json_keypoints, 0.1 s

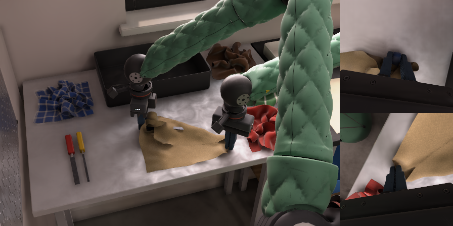R 538 258 17, 0 0 -100, 50 86 0, 2. L 653 515 22, 0 0 -100, 98 -21 0, 19. Camera -356 519 943, 75 -7 -66, -9 -100 0
{"right": {"points": [538.0, 258.5, 137.2, 532.9, 248.9, 17.2, 543.9, 267.7, 17.2]}, "left": {"points": [652.3, 515.6, 142.3, 671.7, 511.2, 22.4, 633.8, 519.4, 22.2]}}

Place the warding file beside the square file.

{"right": {"points": [537.9, 258.4, 137.3, 533.1, 249.3, 17.3, 543.4, 267.0, 17.3]}, "left": {"points": [652.7, 520.5, 145.4, 667.5, 517.2, 25.5, 638.7, 523.5, 25.4]}}
